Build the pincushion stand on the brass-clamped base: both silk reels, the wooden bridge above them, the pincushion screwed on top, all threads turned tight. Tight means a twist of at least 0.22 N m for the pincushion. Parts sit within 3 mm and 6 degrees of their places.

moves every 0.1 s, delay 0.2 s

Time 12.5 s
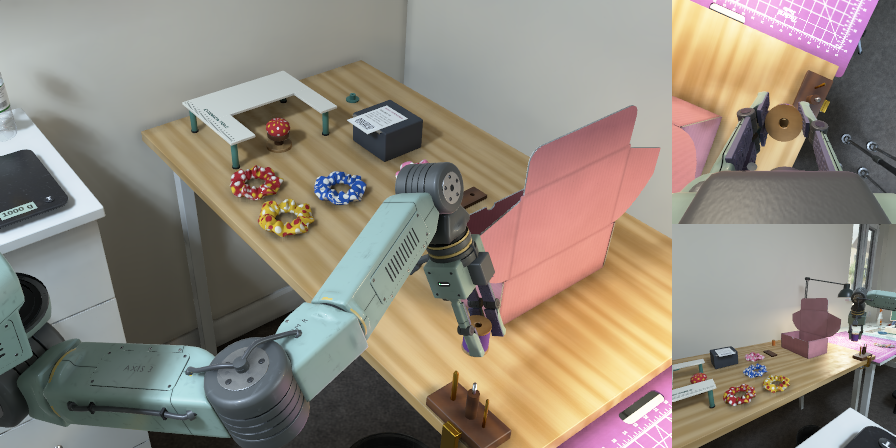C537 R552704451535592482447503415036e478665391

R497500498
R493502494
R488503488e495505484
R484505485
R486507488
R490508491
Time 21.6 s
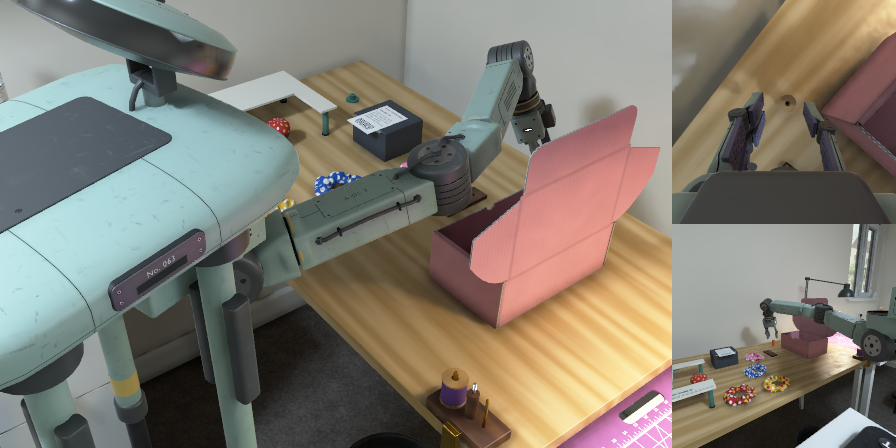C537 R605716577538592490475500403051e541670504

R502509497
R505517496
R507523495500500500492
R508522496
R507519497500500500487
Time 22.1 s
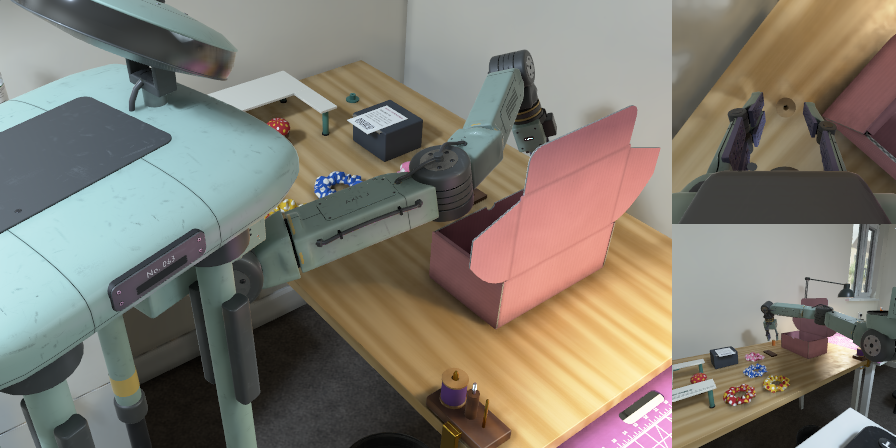C537 R607723576538592490474500403050e542674502

R505513499
R503507499
hold
R501501500
hold
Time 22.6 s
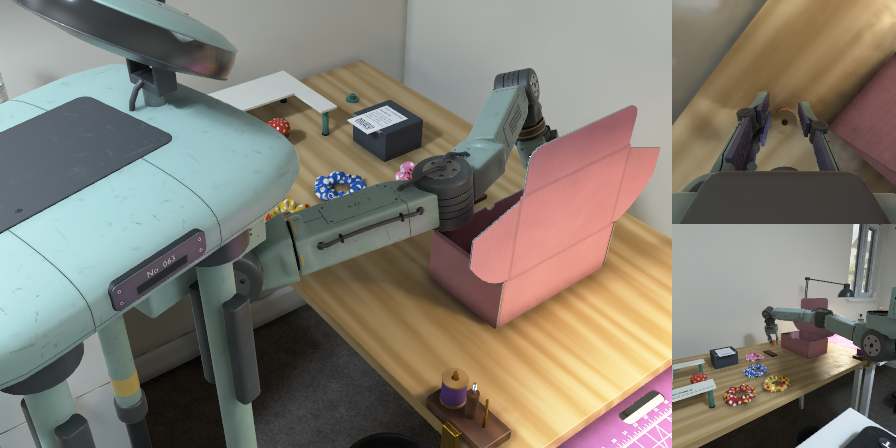C537 R609729575538592490474500403037e543677502

R500500500500500500480
hold
hold
hold
hold
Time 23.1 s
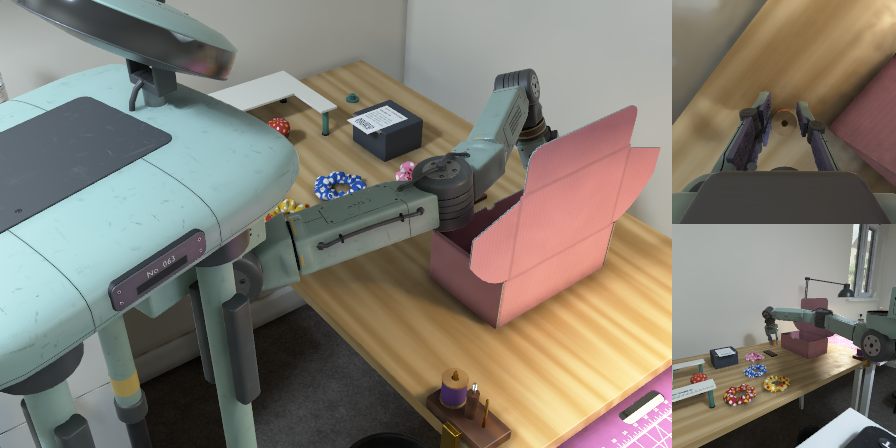C537 R610729575538592490474500403026e543677502

hold
hold
R500500500500500500492
hold
hold
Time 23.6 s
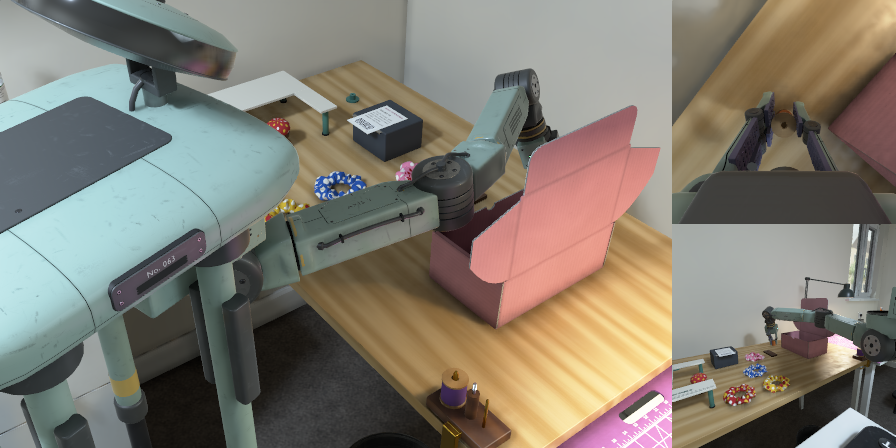C537 R610729575538592490474500403024e543677502

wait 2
R500497500
R500493500
R500485500
R500478500
R499469500
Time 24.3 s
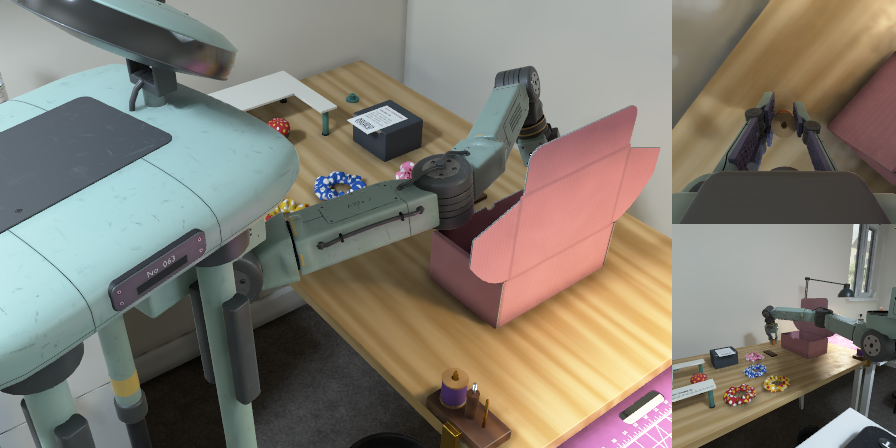C537 R610726575538592490475500403024e542675502

R499464500
R500459500
R499456500
R499458500
R500464499
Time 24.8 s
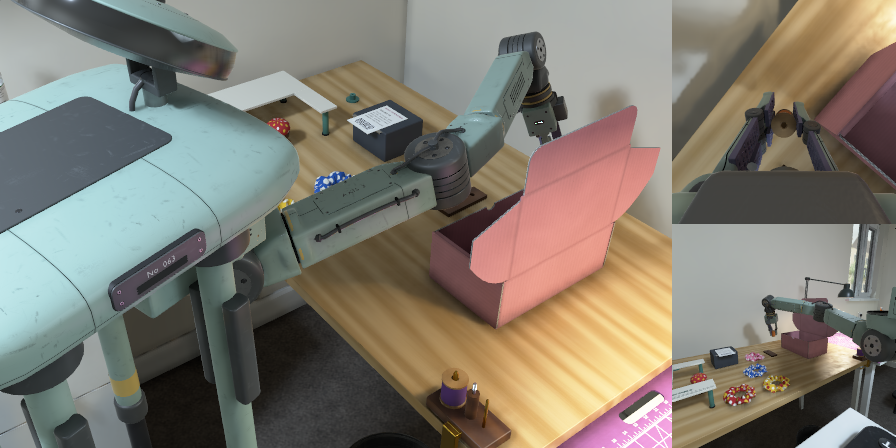C537 R609706575537592490475500403024e539665505

R500475500
R500485500
R500493500500500500500
hold
R500500500
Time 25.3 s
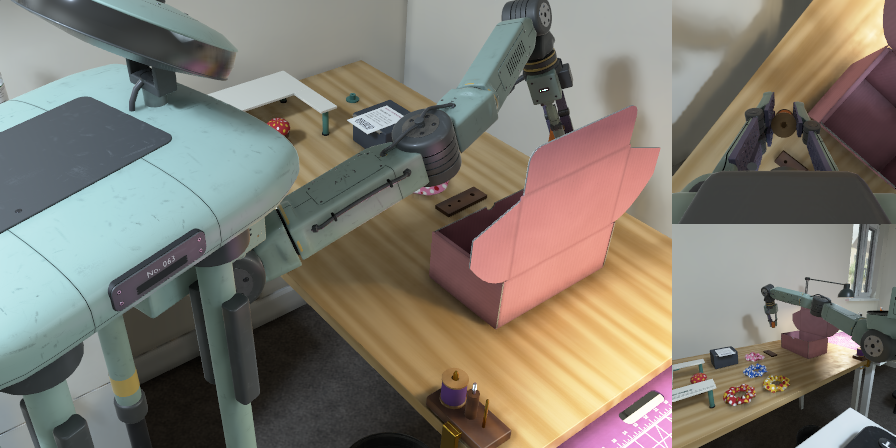C537 R609693575538592490475500403024e536660509

hold
B499500500
B491503500
B478508500
B463513500
B453517501
B449519501
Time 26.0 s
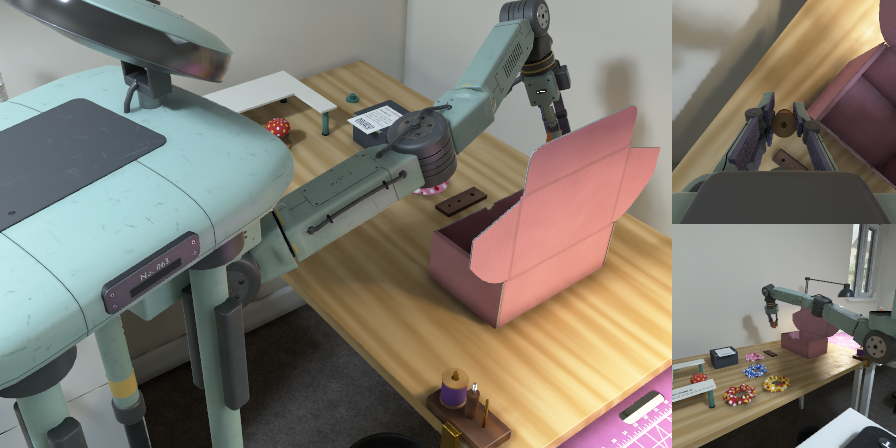C537 R604694571537592490474500403024e528660505

B449519500
B457515500
B468511500
B484506500
hold
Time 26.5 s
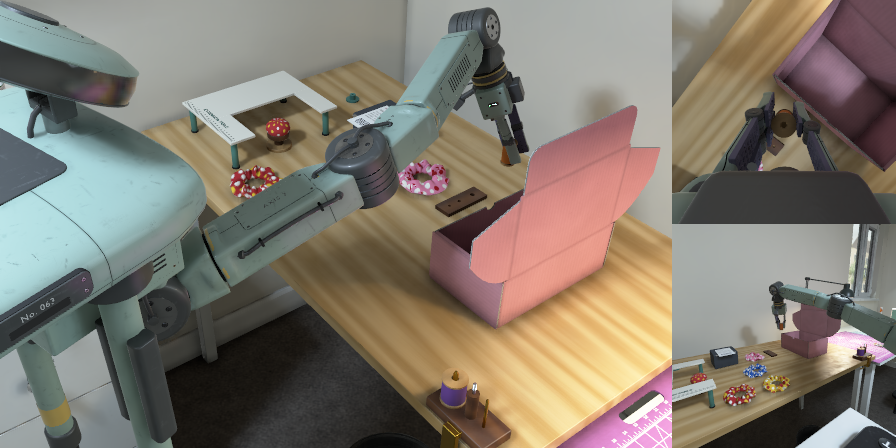C537 R580693558538592490475500403024e506660491

hold
hold
hold
hold
hold
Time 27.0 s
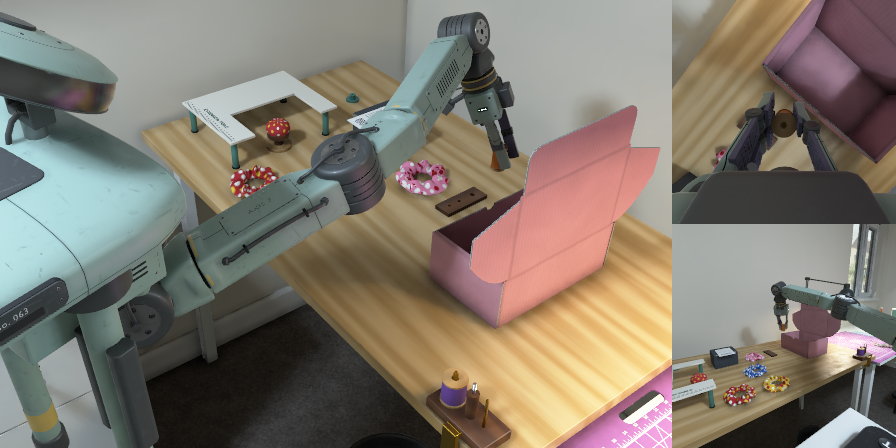C537 R578693557537592490475500403024e505660491

hold
R499500499
R496500496500501500500
R491500490500502500500
R483499482500503500500
R476499473500505500500
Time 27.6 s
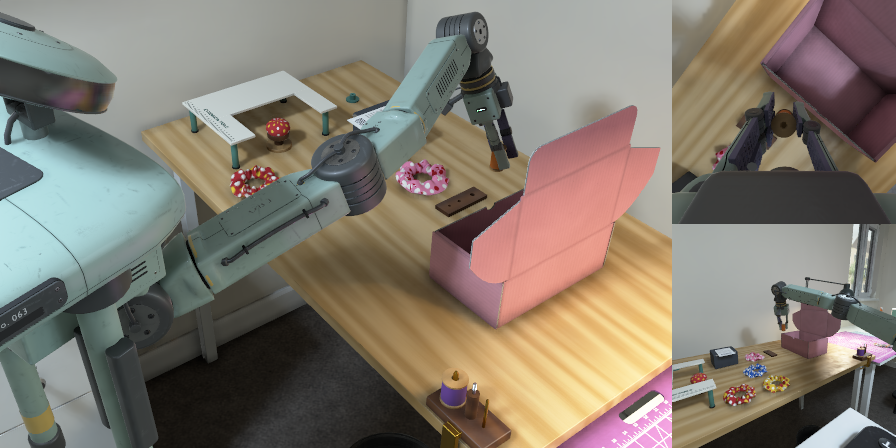C537 R577693555538592490474500404024e507659487

R469500465500506501500
R465501460500507502500
R465501458500508501500
R465501458500508501500
R465502456500508502500
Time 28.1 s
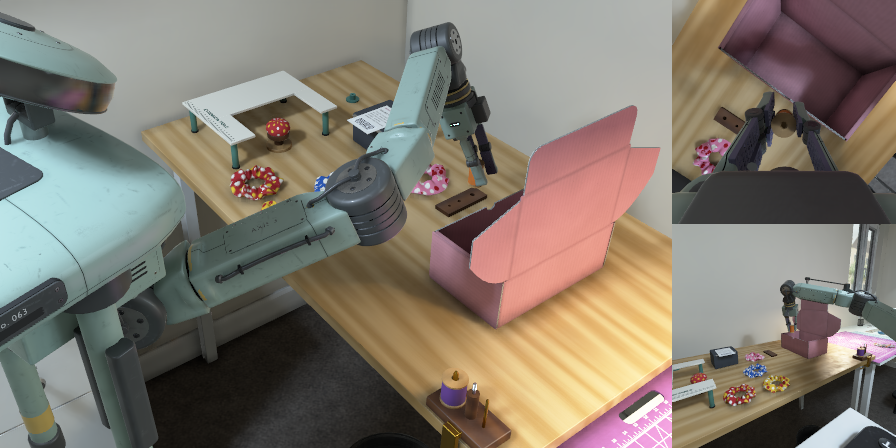C537 R560694537537592486463501407024e511655460

R468502456499508502500e497498458
R470503454499508501500e496501458
R472503454500508501500
R474503451500508501500
R478502451499508501500
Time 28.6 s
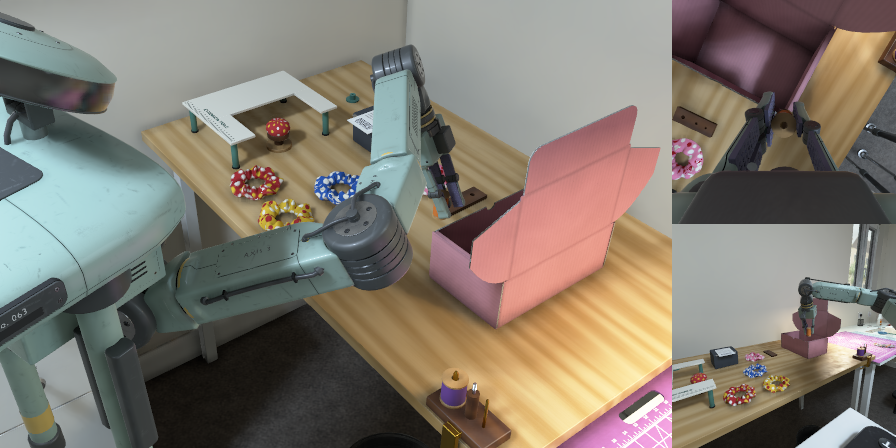C537 R544695515535592482452501412024e509654435

R481503448499508501500e480493455
R486503447500508501500e473487454
R491502446500508501500
R496502446500508501500
R502503447500508501500
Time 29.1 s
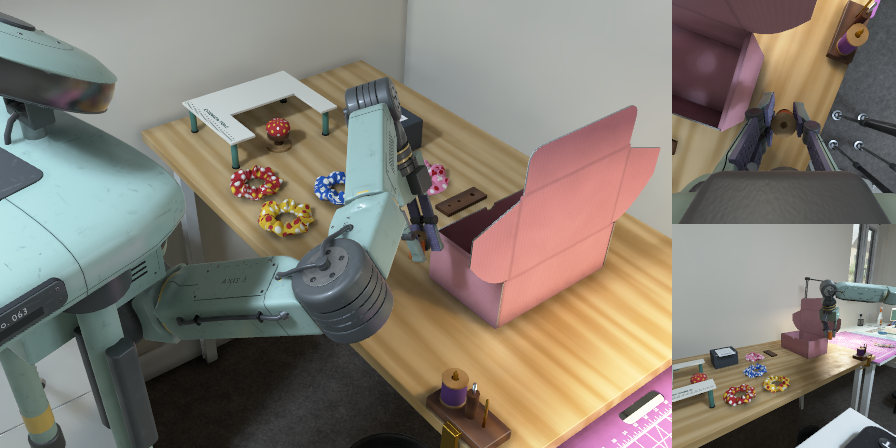C537 R534696488532592477440501420024e497651411

R508503446500508500500
R513503448499508500500
R518503449499508500500
R522503451499508500500e477499479
R525503453500507500500e477491485
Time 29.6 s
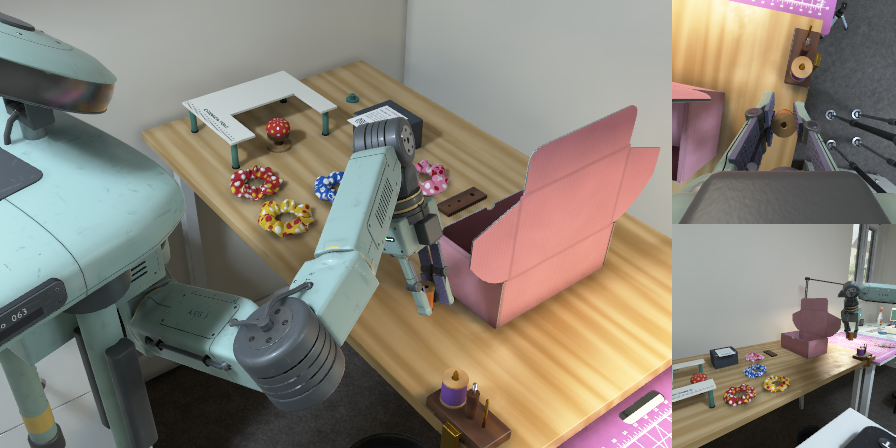C537 R538698456527592473428501431024e484656392

R528503457500507499500
R528505460500506499500
R523507469499505499500
R517508479499504499500
R510508489
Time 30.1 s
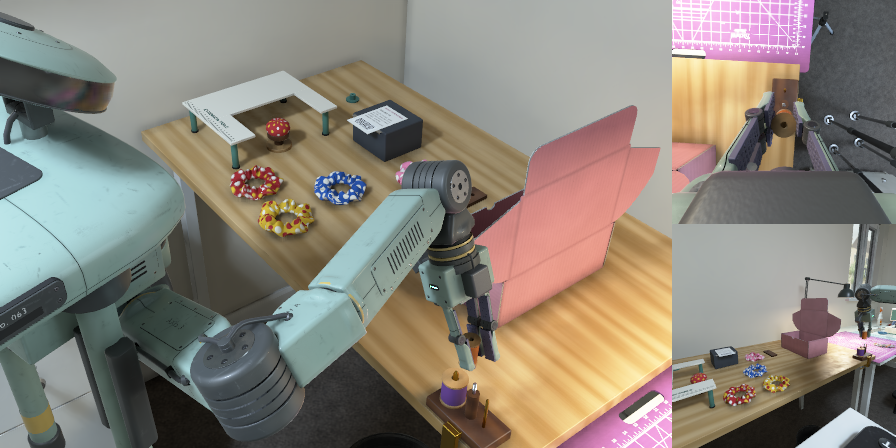C537 R551701433524592470420501440024e477656386

R505507495
R501504499500500500500
R500501501
hold
hold
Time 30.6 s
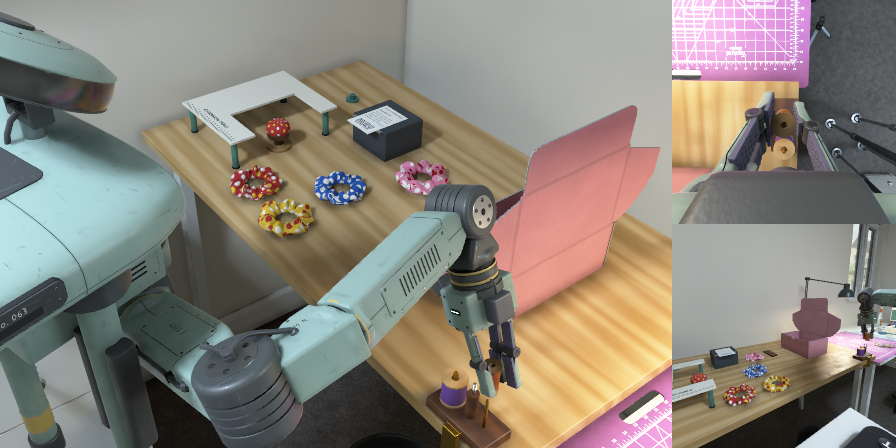C537 R554703430524592469419501442024e477658385

R500501500
R500504499
R500507499
R500509500
R500509500
R500510500
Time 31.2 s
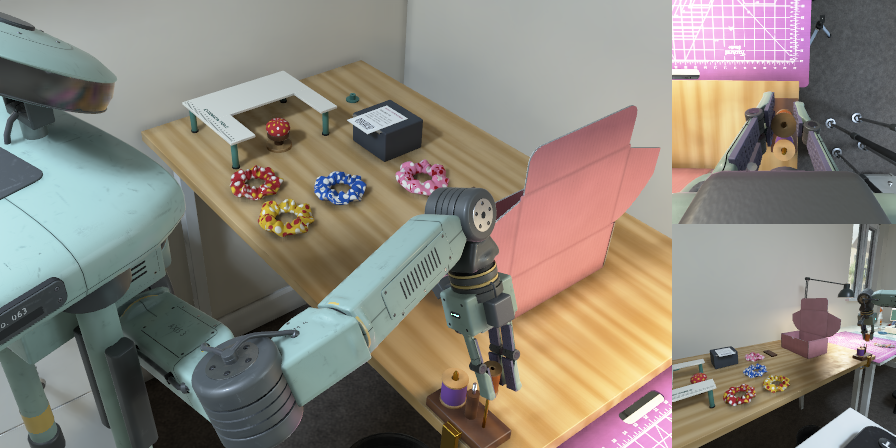C537 R554705430524592469419501442024e477659385

R500513500
R500517500
R499522500
R499525500
R499524500501500500500
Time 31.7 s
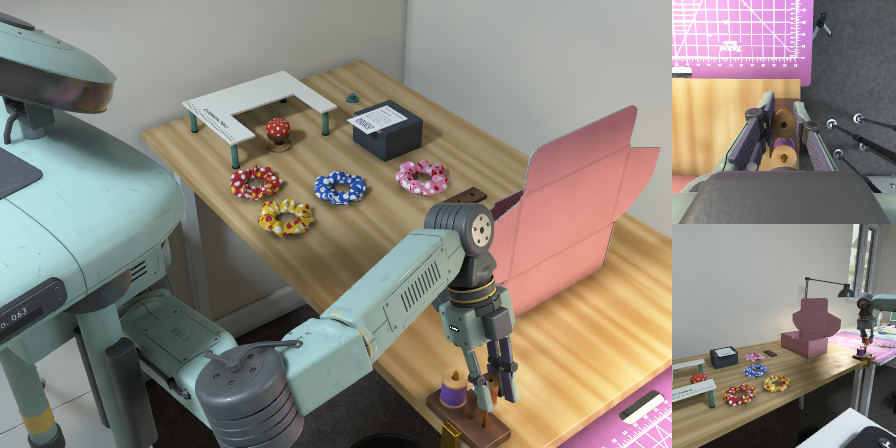C537 R554713430524592468419501442024e477662384

R500521501
R500514501
R499508500
R499503500
hold
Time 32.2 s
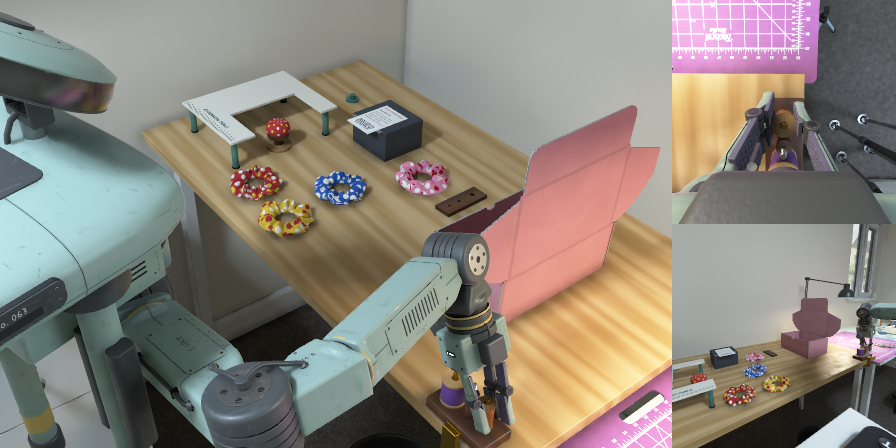C537 R554723430524592469419502442024e478666383

hold
R500501501500500501516
hold
R499500500500500500500
hold
hold
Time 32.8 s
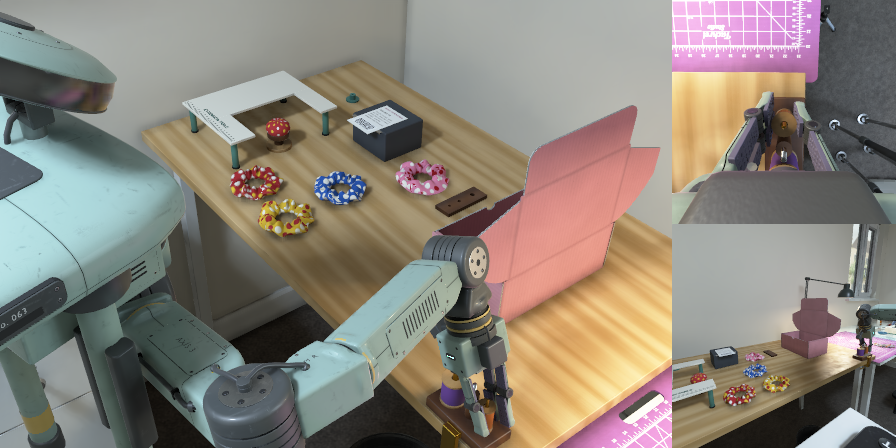C537 R554724430524592469419501442031e478667383

hold
hold
hold
R500496500
R500491500
R500482500
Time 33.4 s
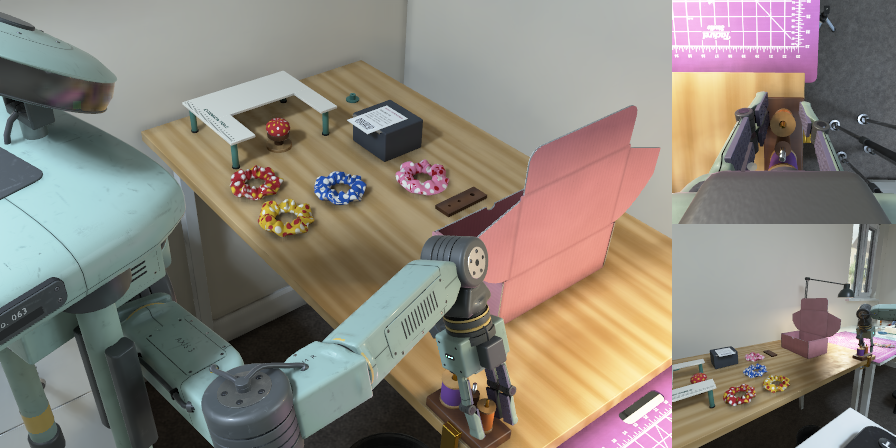C537 R554723430524592469419502442040e478666383

R500475500
R499469501
R497468504502501500503
R492473509505502500500e497495500
R486479514507504499505
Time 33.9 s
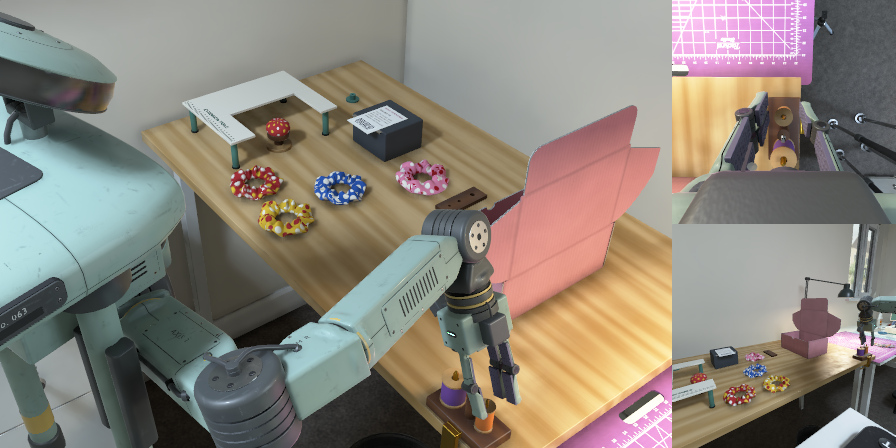C537 R553710431524592470418502442041e476660384

R480486522511506498500
R476492527513507497504
R475495529515508496500
R475496532515508496503
R475497535514510496500
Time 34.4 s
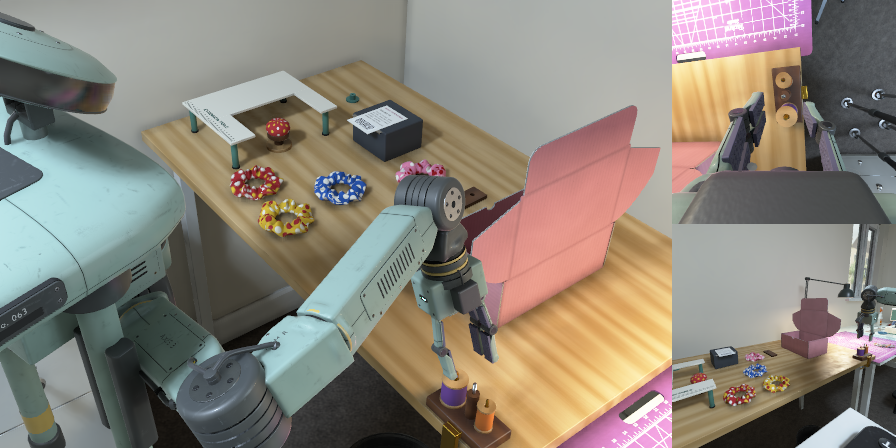C537 R541702445527596489413520456051e472662381

R476498539513511497500
R477499543512513498500
R479499545511514500500
R481499548510514502500
R484499551510514502500
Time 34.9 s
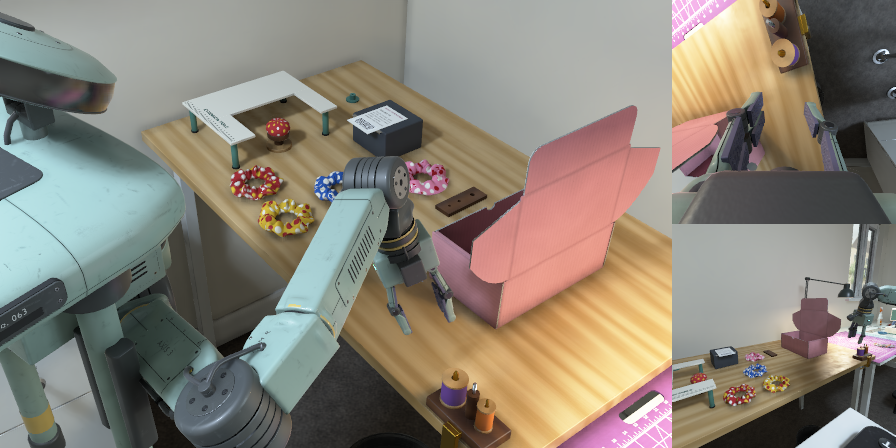C537 R530701464531595502407531479053e475661383

R489499551509514502500
R493499551510514502500
R497499553510515503500
R502499552509514503500e534503538
R506498553509514503500e535508541
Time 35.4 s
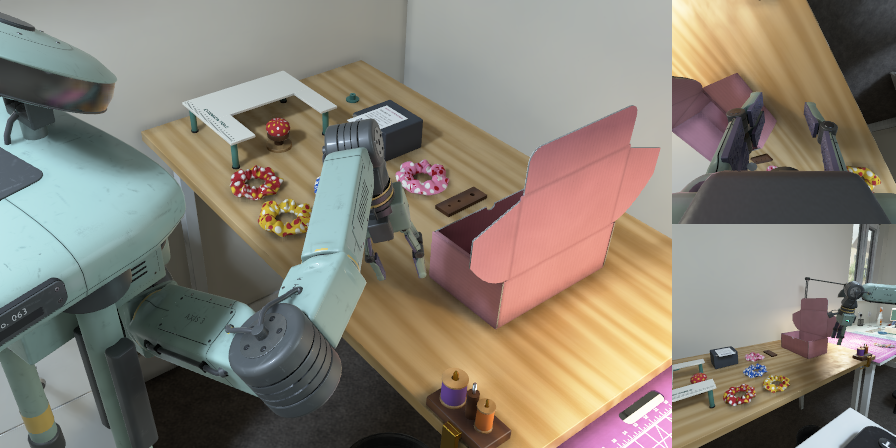C537 R525700492529595510404528510053e489654398

R509499553508514503500e529502543
R512499551508514502500
R515499549508513502500
R519499549508513502500
R521500549507513502500
